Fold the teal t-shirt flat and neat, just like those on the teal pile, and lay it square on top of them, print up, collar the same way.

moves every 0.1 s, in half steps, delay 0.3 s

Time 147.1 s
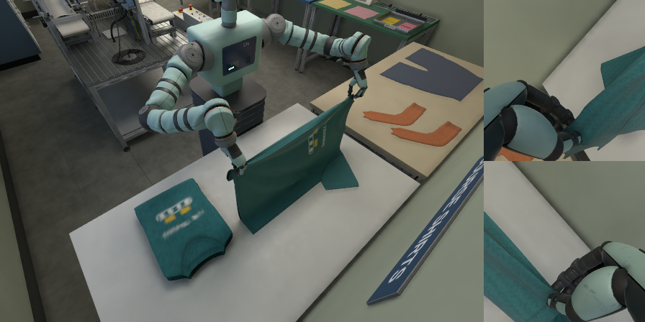C551 R498653362487598516562520424001t515535603i517549605m504547604e427633401 L621653462487598516438479576000t516464603i520452605m503453604e613638540

R500510502491500493500 L498512500491500493500
R502524502482500487500 L500524500484500487500
R500530502479500483500 L500528500479500483500
R498530502479500481500e476554524 L498528502479500483500
R498524502479500483500e478552526 L497524505479500483500
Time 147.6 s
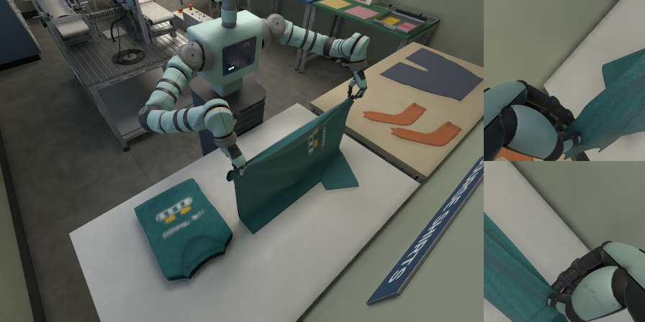C551 R499655362489599513562517423001t515535603i517549605m504547604e426635402 L622655462489599513438483577000t516464603i520452605m503453604e613640541

R494518511479500483500e472544529 L491518510479500483500
R470522539481500485500e441538544 L470522539481500485500
R445530570486500488500i499479490e416534565 L447532570484500487500e468546586
R433536584488500490500e412534578 L435538584488500490500e457546596
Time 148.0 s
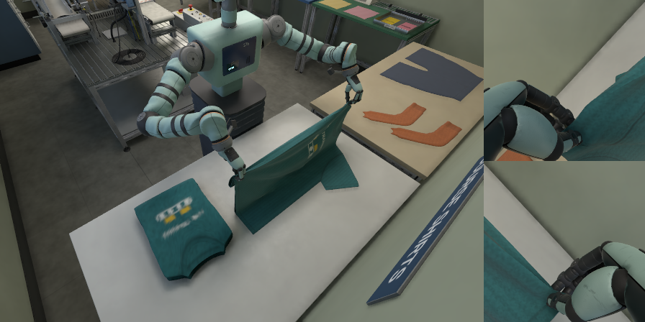C551 R499662361502600497563496422001t515535603i517549605m504547604e420645407 L622662461502600497437503578000t516464603i520451605m503453604e609651548

R435544582488500492500e421538588 L435544584490500491500
R448556567491500493500e442546589 L448556567493500493500
R462566551495500495500e462548586 L462566549495500495500
R475572533498500498500 L473570533498500498500
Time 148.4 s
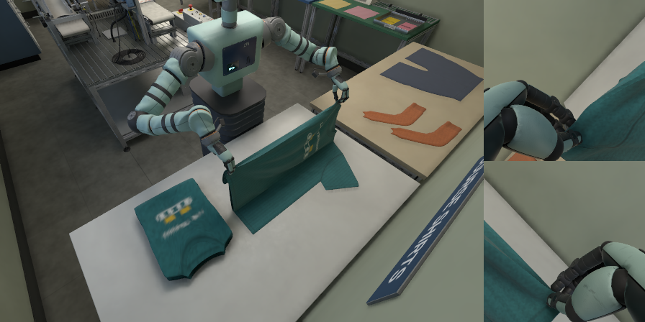C551 R490668373513598485562480424001t515535603i518549605m504548604e403653421 L612668473512598484438520576000t516464603i520451605m503453604e602661565

R483570521 L484568523
R488562514 L490564514
R492552512 L493554509
R495536507 L495538507
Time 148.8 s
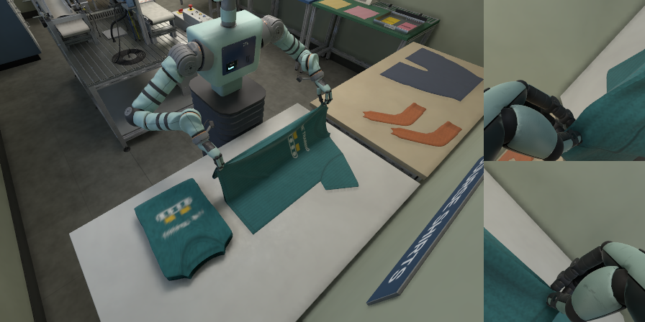C551 R480682385517596479561473425001t515536603i518550605m504548605e393664439 L603682485517596480440526575000t516464603i520451605m503453604e589669581

R493526509 L492526512
R471528535 L470528537
R448536565 L448534565e443488572
R438542579m500491496 L440542579e428480581
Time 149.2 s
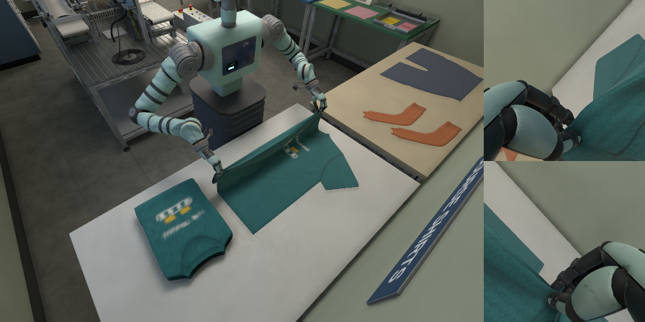C551 R479694387516596479561474425001t515536603i518550605m504548605e392669447 L601695487516597480439526575000t516464603i520451605m503453604e582673586

R440550577 L442552577e423480574
R451556561t502526486 L451556561e431482558
R465556546m500491495 L463556547e440486540
R473554535 L473554533e450492527
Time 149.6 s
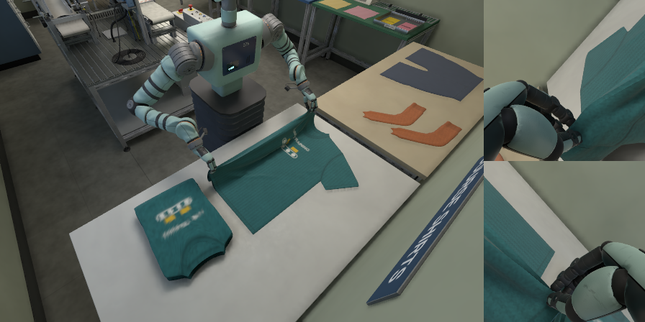C551 R471701396516596479561474425001t515536603i518550605m504548605e385667464 L594702496516597480439526575000t516464603i520451605m503453604e570671599

R480550526 L478550524e458498517
R485542521t502526485 L481542519e465500512
R489534518 L487536516e473502507
R494526513 L492526512e482504503
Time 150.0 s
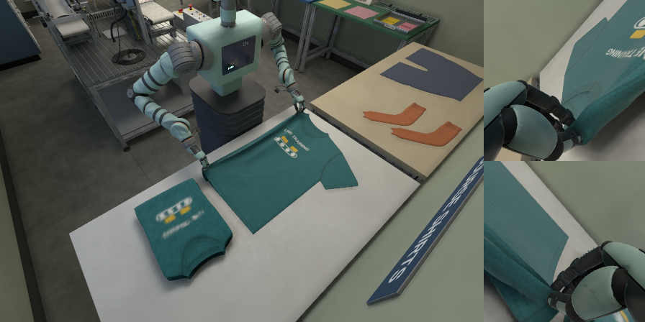C551 R460715410517596479561473425000t515536603i518550606m504548605e382665481 L583716510517597480440526575000t516464603i520451605m503453604e556668609

R497518507 L495518505e488504500
R498510500 L498508500e494502499
Le498500500
hold
